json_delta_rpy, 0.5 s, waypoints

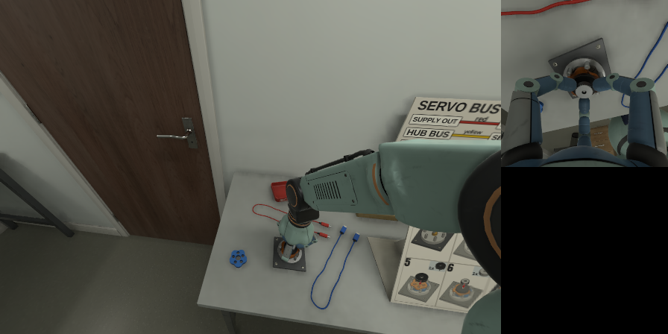R 360 134 48, 0 0 -100, -78 -62 0, 27, tips 0 -22 132, 19 11 133, -19 10 133. Base. Camera 61 221 625, 74 10 -66, 13 -99 0

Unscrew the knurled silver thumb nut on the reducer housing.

{"arm": {"position": {"x": 0.3, "y": 0.4, "z": 0.1}, "rotation": {"roll": 0.0, "pitch": 0.0, "yaw": 32.3}, "grip": 0.05, "thumb": {"thumb_x": 0.0, "thumb_y": 5.1, "thumb_z": -1.3}, "index": {"index_x": -6.5, "index_y": -3.8, "index_z": -2.5}, "middle": {"middle_x": 7.3, "middle_y": -4.1, "middle_z": -3.1}}, "base": {"forward": -0.6, "left": 0.0, "turn_left": 0.0}}
